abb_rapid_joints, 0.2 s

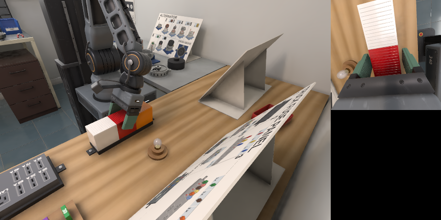R joints 5 2 139 -39 44 -66, 346 -108 928, -1 -44 -90, -100 -1 1, 74. Torso joints 463. Base. Camera 765 -315 1283, -58 57 -58, 69 72 2
MoveAbsJ [5.1,2.5,139.0,-39.1,43.6,-65.6], vmax, fine, tool0;
g_MoveTo 74.0;
Set_torso [462.8];
Set_base [0.0,0.0,0.0];

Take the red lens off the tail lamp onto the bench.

MoveAbsJ [5.1,3.3,139.2,-39.8,42.8,-64.6], vmax, fine, tool0;
g_MoveTo 50.0;
